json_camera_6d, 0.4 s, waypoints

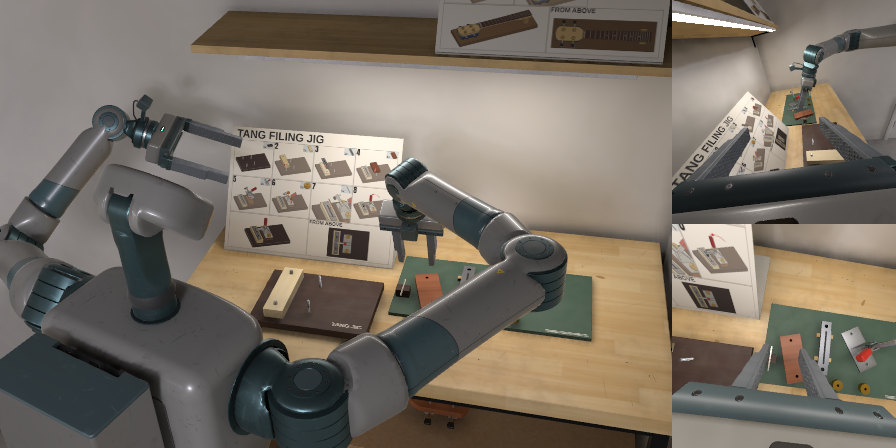R 174 70 1703, 14 59 80, 96 10 -25, 54. L -228 -140 1702, 96 28 9, -11 62 -78, 128. Base. Camera 1114, -6 -83 -55
{"right": {"position": [0.174, 0.070, 1.703], "rotation": [0.225, -0.804, 0.550, 0.964, 0.100, -0.247], "gripper": 0.054}, "left": {"position": [-0.228, -0.140, 1.702], "rotation": [0.274, -0.734, -0.621, -0.110, 0.618, -0.778], "gripper": 0.128}, "base": [0.000, 0.000, 0.000]}

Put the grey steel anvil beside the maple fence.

{"right": {"position": [0.283, 0.081, 1.713], "rotation": [0.225, -0.806, 0.547, 0.963, 0.099, -0.251], "gripper": 0.054}, "left": {"position": [-0.228, -0.140, 1.702], "rotation": [0.275, -0.733, -0.622, -0.110, 0.619, -0.778], "gripper": 0.128}, "base": [0.000, 0.000, 0.000]}
